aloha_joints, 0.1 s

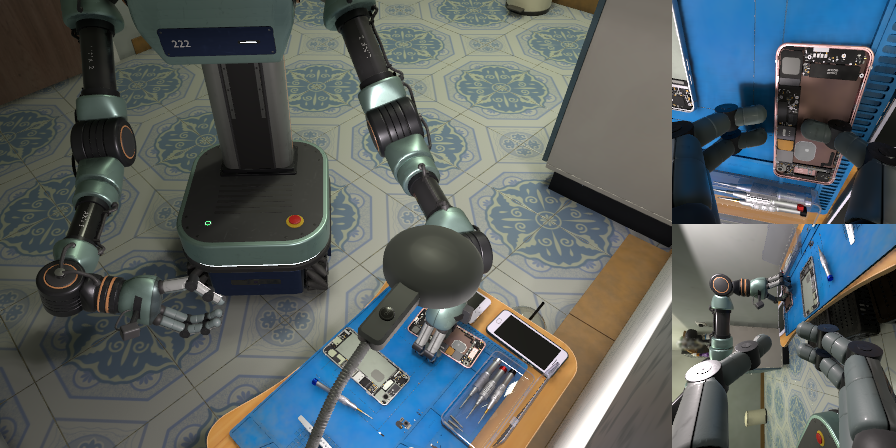R joints 39 -4 48 -108 86 -107, 612 23 521, 1 96 -27, 25 -26 -93, 23, tips 0 -21 145, 12 20 146, -12 20 146. L joints 39 20 50 20 -86 -54, 611 413 385, 9 -6 -99, -75 65 -11, 29, tips 0 23 129, 12 -22 130, -12 -22 130. Torso joints 313. Camera 1089 231 1211, -70 0 -72, 2 100 -2
[0.677, 0.352, 0.870, 0.348, -1.498, -0.937, 0.23, 0.000, 0.023, 0.129, 0.012, -0.022, 0.130, -0.012, -0.022, 0.130, 0.685, -0.062, 0.830, -1.891, 1.508, -1.864, 0.19, 0.000, -0.021, 0.145, 0.012, 0.020, 0.146, -0.012, 0.020, 0.146, 0.313]

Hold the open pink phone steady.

[0.682, 0.348, 0.843, 0.345, -1.477, -0.944, 0.23, 0.000, 0.023, 0.129, 0.012, -0.023, 0.130, -0.012, -0.022, 0.130, 0.688, -0.063, 0.824, -1.892, 1.507, -1.866, 0.19, 0.000, -0.021, 0.146, 0.012, 0.020, 0.147, -0.012, 0.020, 0.147, 0.313]
